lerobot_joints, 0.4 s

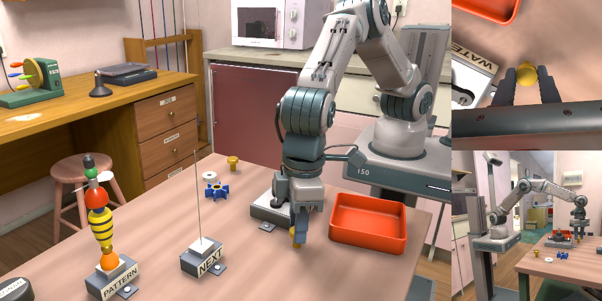R joints 20 46 24 72 -19 65 -120, 680 -73 996, 1 -1 -100, 82 57 0, 28. Torso joints 538. Base. Camera 1187 113 1395, -76 -50 -41, -54 84 -3
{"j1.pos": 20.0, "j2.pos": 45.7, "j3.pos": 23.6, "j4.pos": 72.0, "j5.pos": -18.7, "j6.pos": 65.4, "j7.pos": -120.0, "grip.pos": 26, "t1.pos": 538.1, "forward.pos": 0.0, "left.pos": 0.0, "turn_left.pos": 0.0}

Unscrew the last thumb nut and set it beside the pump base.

{"j1.pos": 20.1, "j2.pos": 45.6, "j3.pos": 23.6, "j4.pos": 72.2, "j5.pos": -18.7, "j6.pos": 65.3, "j7.pos": -120.1, "grip.pos": 39, "t1.pos": 538.1, "forward.pos": -0.2, "left.pos": 0.0, "turn_left.pos": 0.0}
